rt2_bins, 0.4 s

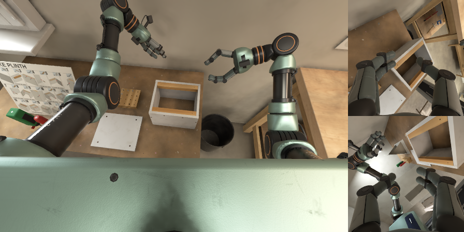R 522 -144 334, 0 90 -44, -50 -38 -78, 43, tips 0 -31 145, 12 30 147, -12 30 147. L 651 67 294, -6 -58 -82, -63 -61 48, 44, tips 0 31 146, 12 -30 147, -12 -30 147. Base. Camera 120 -6 773, 42 1 -91, 1 -100 0

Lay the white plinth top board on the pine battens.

0 127 129 128 128 128 128 167 128 128 128 128 128 128 128 128 128 127 129 128 128 128 128 166 128 128 128 128 128 128 128 128 128 92 190 123
